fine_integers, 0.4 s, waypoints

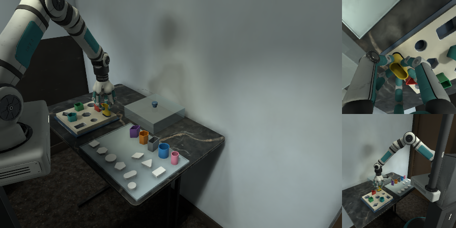R 408 461 837, 0 0 -100, -38 93 0, 44, tips 0 -32 146, 19 -6 146, 17 23 145, -17 23 145, -19 -6 146. Base. Camera 255 -662 1455, 37 77 -51, 91 -41 4
40842,46116,83678,-6044,30788,-26,4353,0,-3198,14573,1888,-598,14633,1742,2271,14533,-1717,2300,14530,-1904,-600,14644,0,0,0

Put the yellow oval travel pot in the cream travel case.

40809,46272,83087,-5758,30839,-218,2870,0,-2407,14284,574,-382,14006,852,1480,14045,-838,1505,14041,-514,-465,13999,-2,24,-6
